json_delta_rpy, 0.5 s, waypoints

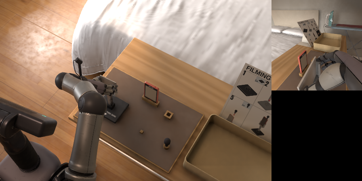R 522 71 237, 74 3 -67, 4 -100 0, 76, tips 12 -6 104, 17 82 105, 3 83 105, -10 76 102. Base. Camera -84 -505 1513, 43 30 -85, 57 -82 0

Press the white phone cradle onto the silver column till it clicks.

{"arm": {"position": {"x": -0.6, "y": -2.2, "z": -1.2}, "rotation": {"roll": 0.7, "pitch": 0.1, "yaw": -0.5}, "grip": 0.76, "thumb": {"thumb_x": 1.9, "thumb_y": 46.0, "thumb_z": -1.9}, "index": {"index_x": -0.5, "index_y": -29.1, "index_z": -1.0}, "middle": {"middle_x": 0.4, "middle_y": -17.8, "middle_z": -1.1}, "ring": {"ring_x": 0.0, "ring_y": -0.2, "ring_z": 0.0}}, "base": {"forward": 0.1, "left": -0.1, "turn_left": 0.0}}
